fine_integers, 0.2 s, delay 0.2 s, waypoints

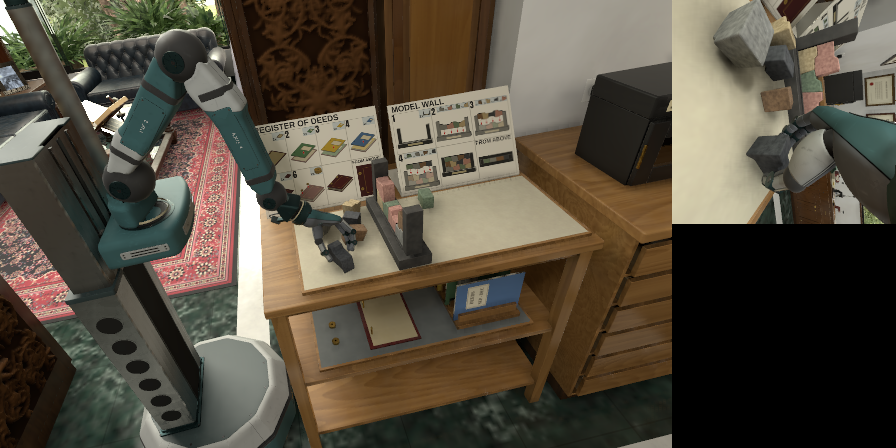R 526 -133 52, 20 -51 -84, 93 37 0, 51, tips 15 14 124, 24 81 126, 6 79 126. Base. Camera 411 -934 733, 12 80 -59, 97 -22 -11
52647,-13340,5152,14762,21766,-4393,5144,1506,1370,12442,2357,8103,12568,621,7926,12563,0,0,0

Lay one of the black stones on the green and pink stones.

52637,-13262,4734,14798,21772,-4252,3751,1512,1975,12443,2357,7245,12570,619,6997,12561,2,0,0
